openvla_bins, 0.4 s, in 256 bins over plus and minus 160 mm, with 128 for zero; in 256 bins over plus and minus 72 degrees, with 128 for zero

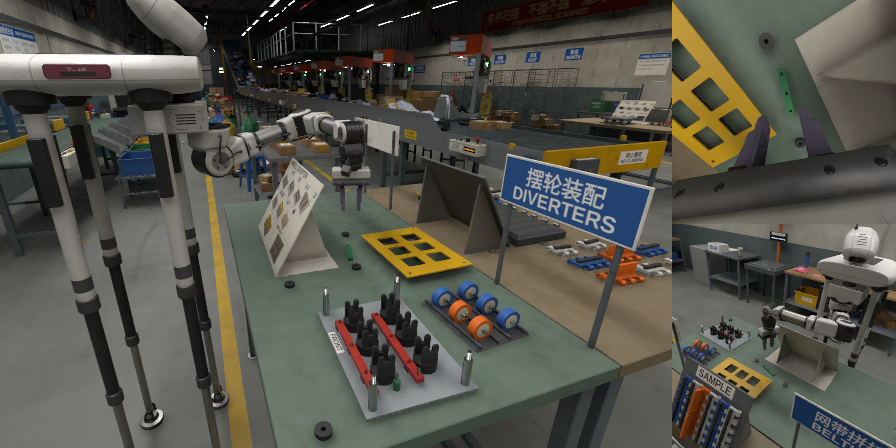R 46 -54 1145, 1 93 37, -100 2 -2, 36. Base. Camera 534, -1 -93 -36

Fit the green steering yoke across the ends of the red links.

128 150 135 128 128 128 84 128 128 128
